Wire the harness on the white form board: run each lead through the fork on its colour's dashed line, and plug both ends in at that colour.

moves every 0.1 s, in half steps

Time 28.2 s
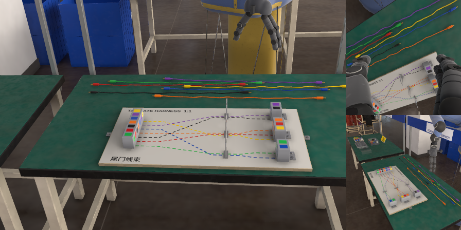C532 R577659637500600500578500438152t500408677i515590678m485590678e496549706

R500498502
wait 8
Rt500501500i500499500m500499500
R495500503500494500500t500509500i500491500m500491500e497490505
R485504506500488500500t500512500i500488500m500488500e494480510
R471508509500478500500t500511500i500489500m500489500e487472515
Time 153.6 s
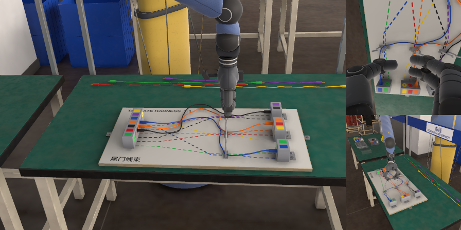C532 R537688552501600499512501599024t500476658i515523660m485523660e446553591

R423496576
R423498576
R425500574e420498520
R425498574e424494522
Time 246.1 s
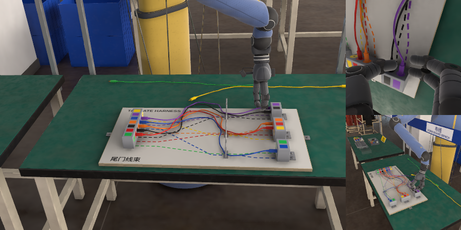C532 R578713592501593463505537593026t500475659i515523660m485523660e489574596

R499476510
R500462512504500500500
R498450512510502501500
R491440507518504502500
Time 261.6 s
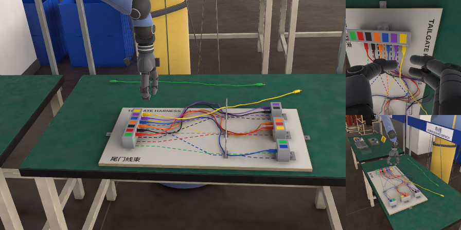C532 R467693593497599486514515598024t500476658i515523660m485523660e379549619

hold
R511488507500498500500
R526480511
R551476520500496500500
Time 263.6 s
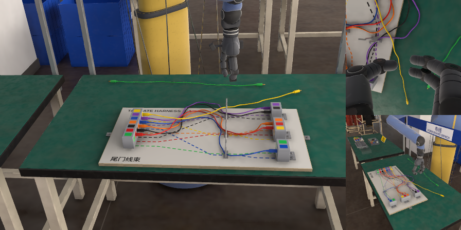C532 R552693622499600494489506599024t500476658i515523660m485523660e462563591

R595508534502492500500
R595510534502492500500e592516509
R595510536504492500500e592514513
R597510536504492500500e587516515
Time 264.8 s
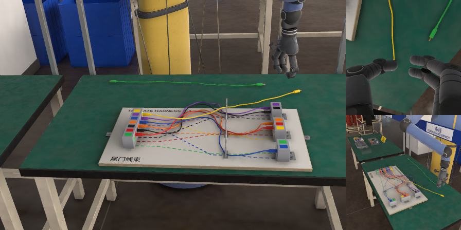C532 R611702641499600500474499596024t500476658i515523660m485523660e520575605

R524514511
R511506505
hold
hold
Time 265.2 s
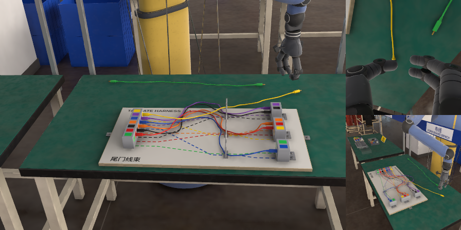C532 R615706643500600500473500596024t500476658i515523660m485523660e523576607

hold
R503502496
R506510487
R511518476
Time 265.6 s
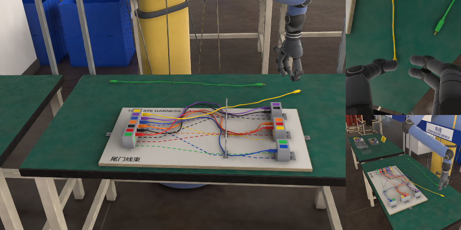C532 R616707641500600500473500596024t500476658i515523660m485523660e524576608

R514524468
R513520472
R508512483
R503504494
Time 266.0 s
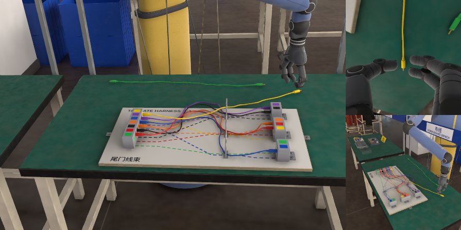C532 R619711635500600500473500596024t500476658i515523660m485523660e525578609

R500500500
hold
hold
R502512504500498500500
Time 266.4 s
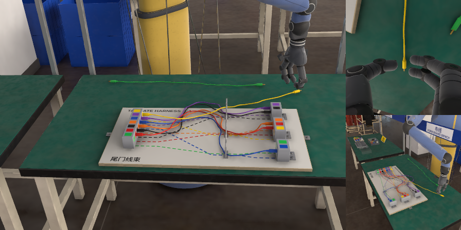C532 R619712635500600500473500596024t500476658i515523660m485523660e525578609

R505528505500494500500
R505536507500492500500
R507536507498492500500
R505530505
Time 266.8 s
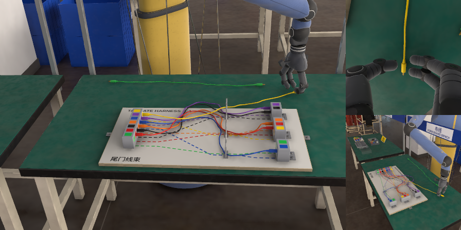C532 R620719636500600500468500595024t500476658i515523660m485523660e527583612

R500522504
R498516502
R498512502
Rm500500501
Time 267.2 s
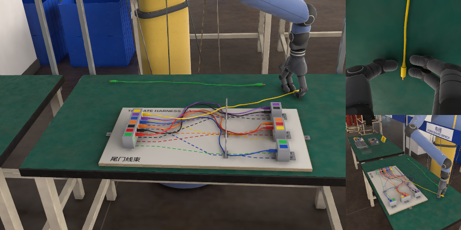C532 R620723636500600500468500595024t500476658i515523659m485523659e528585613

R500504504t500501500i500499500
Rt500503499i500497500m500498500
Rt500506498i500495499m500496499
Rt500506497i500495498m500495498
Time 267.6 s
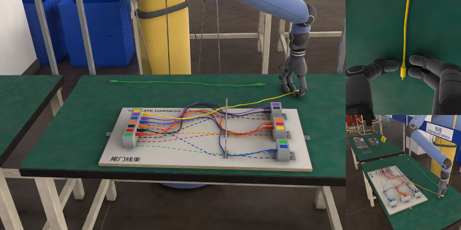C532 R620723636500600500468500595021t500478657i515521659m485522659e528585613

R500502502500500500500t500509496i500493497m500492497
Rt500508497i500493498m500493498
R500492502i500494499m500494499
R500482502t500505499i500495500m500495500
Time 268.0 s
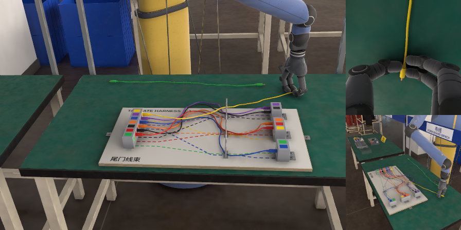C532 R620724636500600500468500595005t500487654i515513656m485515656e528585613

R500478504t500505499i500495500m500494500
R500478504t500506498i500495499m500493499
R498476502t500506498i500496499
R498474500t500504499i500498500m500496499e501484494
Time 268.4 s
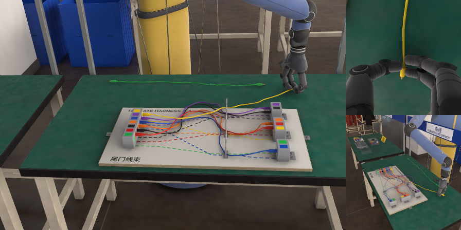C532 R620720636500600500468500595002t500487656i515511657m485513658e527583612

R500484502t500502500i500500501m500497500e504488498
Rt500503499i500499501m500496500
hold
R500496502
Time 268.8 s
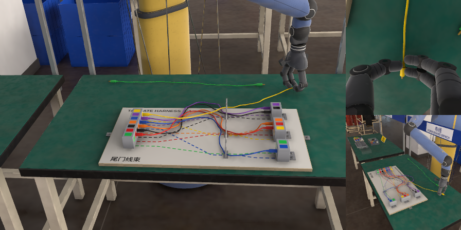C532 R620717636500600500468500595002t500487658i515510658m485513660e527581611

Rt500504498m500495498
hold
R500494500t500507497i500496499m500494498
R500486498500502500500m500494497
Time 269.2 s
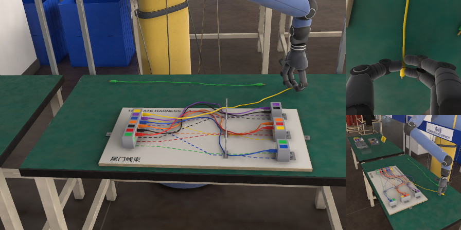C532 R620717636500600500468500595002t500487658i515510658m485513660e527581611

R491472495500504500500t500507496m500493497
R476456489500506500500t500507496i500496498
R454444488500506500500
R434438488500508500500t500508495i500495497m500492496
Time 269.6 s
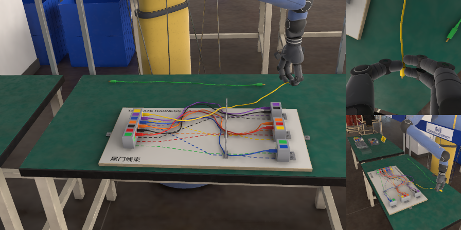C532 R612707633500600500472501596001t500488658i515509659m485513660e520576606

R424434489500508500500i500495498
R418434488500508502500t500510494i500494497m500490496
R416434488502508502500t500512493i500493497m500489495e425458465
R418434490502508502500t500514491i500492495m500487494
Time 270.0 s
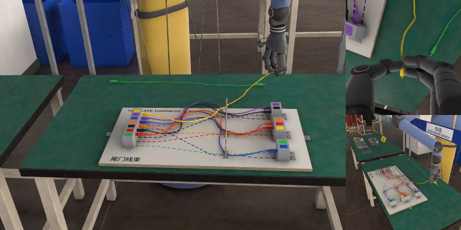C532 R597694630501600500478501597000t500488658i515508658m485513660e502567597

R418434490500508502500t500516490i500490495m500486493
R418432488500508502500t500517489i500489494m500484492e428442475
R418432488500508502500e431424476
R418432488502508502500t500517488m500483492e423436481
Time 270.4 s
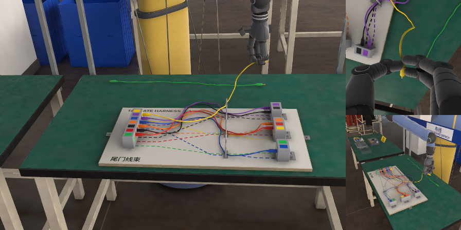C532 R576678627501600499484501599000t500489659i515507659m485512660e485554591

R418434490502506504500e413452485
R416434488500506504500e410460489
R418436486500508502500e406462494
R419444482502508502500e405464498
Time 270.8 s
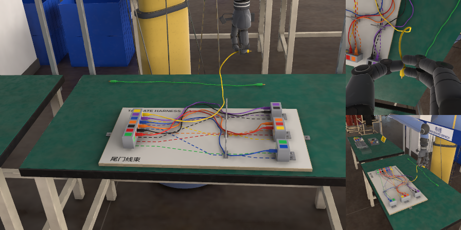C532 R558664623501600499490501599000t500489659i515507659m485512660e465544589

R426462469500508502500
R433488450500508502500t500516490i500491495m500485493e426460503
R439510435502508502500t500513491i500493496m500487494e432466506
R444522424500508502500t500511493i500494497m500489495
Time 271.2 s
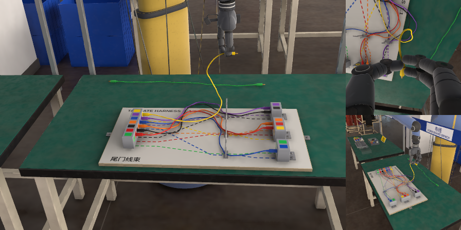C532 R543663611500600500496500600000t500489659i515507659m485512660e448536590

R442530421500508502500t500509494i500496498m500490496
R443528418498508500500t500507496i500498499m500492497
R442528421498508500500t500505497i500500499m500494498
R444528422498508500500t500504497i500500499m500495498
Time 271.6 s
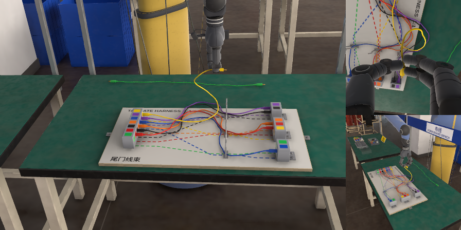C532 R532670595500600500501500600000t500488660i515508660m485512661e434540592

R446528422498508500500t500505497i500499499m500494498
R444530420498508500500i500497499
R446528422498508500500t500506496
R448528424498508500500i500497498m500493497
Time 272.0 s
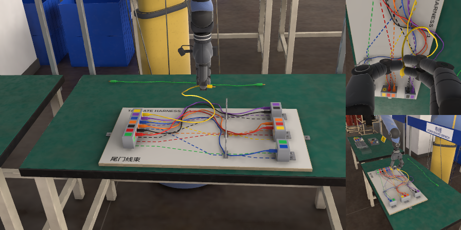C532 R518678574500600500508500600000t500488660i515508660m485512661e424543595

R467532432498506500500t500507496i500497498
R499538448498504500500t500508495i500496498
R540542467i500496498m500492496
R570546483e580528482
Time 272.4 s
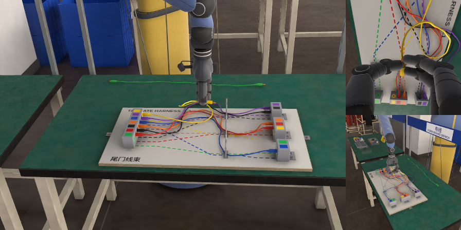C532 R521687563500600501511499599000t500488660i515508660m485512661e429548594

R588542491t500509494i500495497m500491496e593528482
R588536493e593532486
R582528494t500510493m500491495e586528491
R578520494i500495497m500490495e582524494
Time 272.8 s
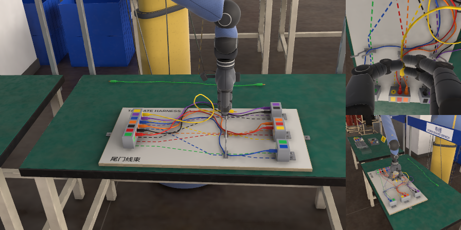C532 R539696561499600500511500599000t500488660i515508659m485512661e448553590

R566512496e566520498
R546506498t500511493i500494497e546516500
R526502501t500512492i500494496m500489494e528510500
R510498503t500511493i500495497m500490495
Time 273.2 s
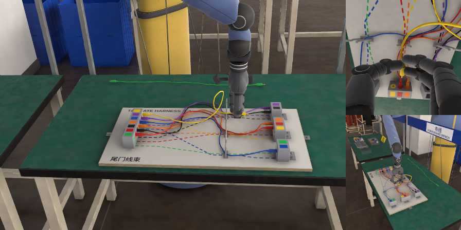C532 R548698560499600500511500599000t500488660i515507659m485512661e459556590

R502496502t500510493m500491495
Rt500510494
hold
R500502504500500496500
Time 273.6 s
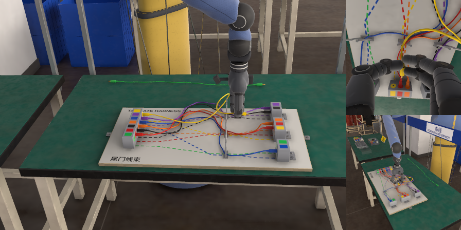C532 R549698560500600500511500599000t500488660i515507659m485512661e460556590

R503510508499500488500
R501522508498500480500
R501534506497500472500t500511493i500495497m500490495
R500542504496500470500t500512492i500493496m500489494
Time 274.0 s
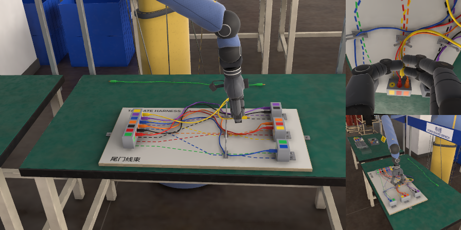C532 R549704561515599498511500599000t500488660i515507659m485512661e450560591

R502542502496500470500t500514490i500492495m500487493
R506532497497500476500t500516489i500491494m500486492
R507520491498502486500t500517488i500490494m500485492
R516508486505500495500i500490494
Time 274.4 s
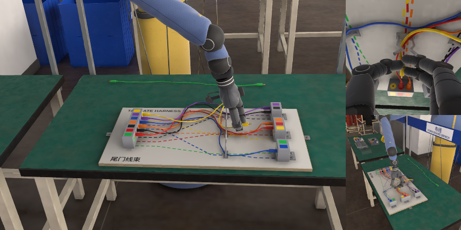C532 R551711559528596497511499599000t500489660i515506659m485512661e441566594

R526502479517498504500
R535498475523496509500t500513491i500493496m500487494e599506490
R541496473528496511500t500510493i500496497m500490495e622506493
R539494473530496512500t500512492i500494497m500488495
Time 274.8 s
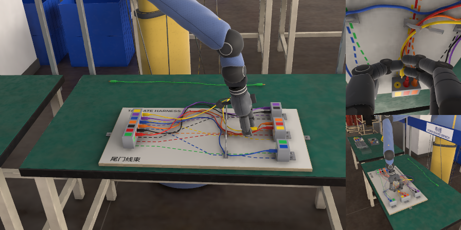C532 R558711553522596517509481598000t500489660i515507659m485512661e459567592

R534500480528496513500t500514490i500493495m500487493
R531502486524498511500t500516488i500490494m500485492
R522504495519498508500t500515490i500492495m500486493
R514500500511498505500t500516488i500491494m500485492
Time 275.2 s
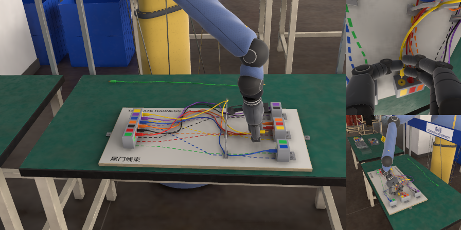C532 R564713550516593534509465593000t500489660i515506659m485512661e486572594

R504498503504500503500t500514491i500493496m500487494
R498496502500500502500t500510493i500496498m500490495
Rm500490496
hold
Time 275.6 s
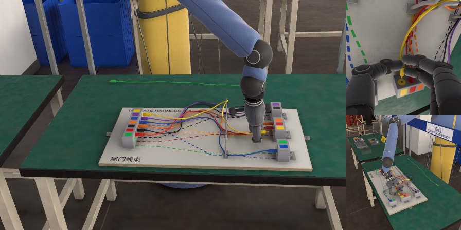C532 R564712550515593535509464593000t500488660i515507659m485512661e490573595

Rt500508494i500497498m500492496
Rt500506496i500499499m500494497
R499496506t500505497i500499500m500495498
hold
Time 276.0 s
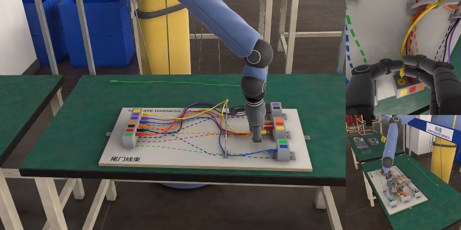C532 R565713550515593534509464593000t500488660i515508659m485512661e490573595

hold
Rt500506496i500498499m500494497
Rt500507495i500497498m500493497
R499496504
R491492505t500508495i500496498
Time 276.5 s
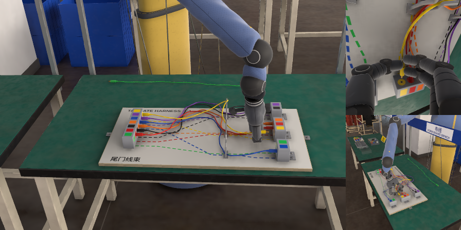C532 R565712550515593534509464593000t500488660i515508660m485512661e490573595

R481484506
R469476508t500509494i500496498m500492496
R463472509
R469474508
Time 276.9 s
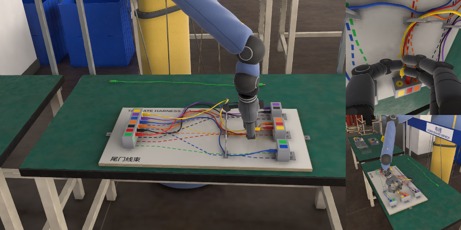C532 R558709551515593534509464593000t500488660i515507659m485512661e480569593

R477478507t500510493i500495497m500491495
R485486506
hold
hold
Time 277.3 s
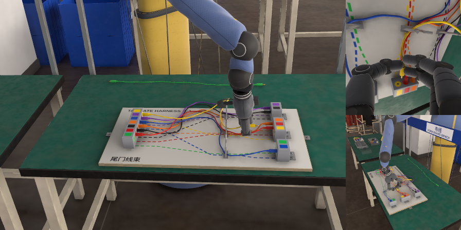C532 R555706552515593534509464593000t500488660i515507659m485512661e476567592

R497498508495500505500
R492498513487500508500
R488496518477498509500
R487496522471498512500
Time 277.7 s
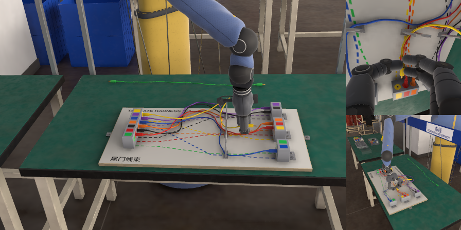C532 R553707553510596525510474596000t500488660i515507659m485512661e471564591

R489494524469500514500
R489494524469500514500
R488492520475498511500t500511493i500494497m500490495
R488484518483498506500t500510493i500495497
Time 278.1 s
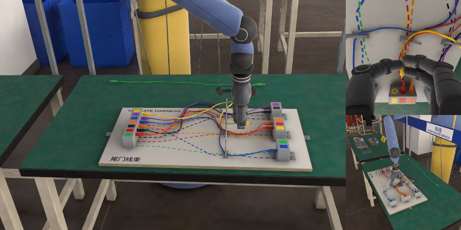C532 R550706557501600504511496599000t500488660i515507659m485512661e465560590

R490472513490500503500
R491462511
R493454509
R495450507e490474497
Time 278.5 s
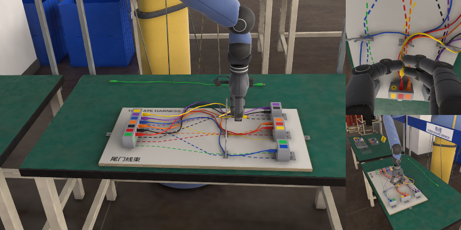C532 R549700559500600499511501599000t500488660i515507659m485512661e461555590

R499454506
R499466504
R500482502
R500492502
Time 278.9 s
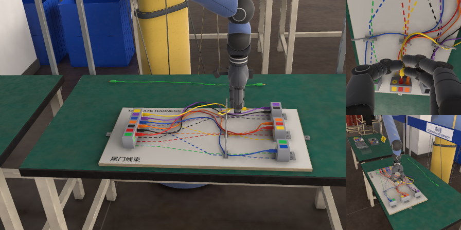C532 R548692559500600499511501599000t500488660i515507659m485512661e459551589

hold
hold
R496484513
R491466525
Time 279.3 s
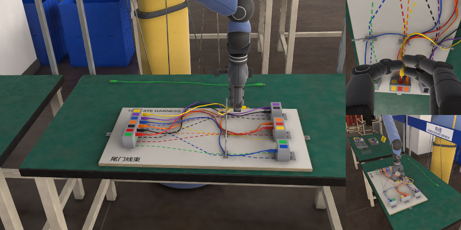C532 R547690561500600500511500599000t500488660i515507659m485512661e458550589

R485444538
R480430551
R477422555t500511493i500495497e460464501
R477422557t500513491i500493496m500488494e460460503
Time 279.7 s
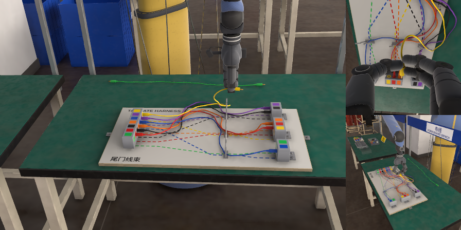C532 R543675571500600499511501599000t500488660i515507659m485512661e448543590

R477422557t500515490i500492495m500487493
R475426556t500516488i500491494m500486492
R468434552t500518487i500490493m500484491
R464440549t500519486i500489493m500483490
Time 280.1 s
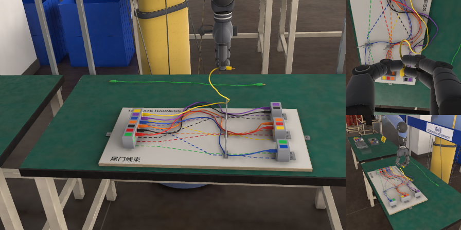C532 R537662581500600499511501599000t500489660i515506659m485512661e437536591

R462442549
R460444549e455476512
R460446547e459466513
R463448545e465456512
